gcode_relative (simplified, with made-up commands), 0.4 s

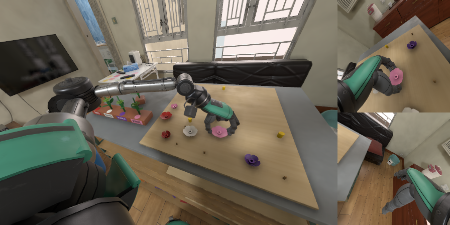R 482 -323 1134, 0 0 -100, 100 0 0, 96, tips 15 -12 123, 21 106 124, 4 106 125, -13 107 122, -28 104 102. L 460 163 877, 4 -5 -100, -54 84 -6, 50, tips 15 -14 124, 24 -79 126, 6 -79 125, -10 -40 66, -21 -39 60. Base. Head 45 30. Camera 164 64 1218, 49 61 -62, 69 -71 -16

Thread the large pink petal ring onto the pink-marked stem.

T2 G91 G1 X0.2 Y-0.1 Z7.7 A0.0 B0.0 C0.0 S34.7
T2 M100 (thumb) 0.9 -2.7 0.1
T2 M100 (index) 0.1 1.4 0.1
T2 M100 (middle) 0.0 1.4 0.2
T2 M100 (ring) 0.1 -1.0 -3.4
T2 M100 (little) 0.7 0.0 -3.5
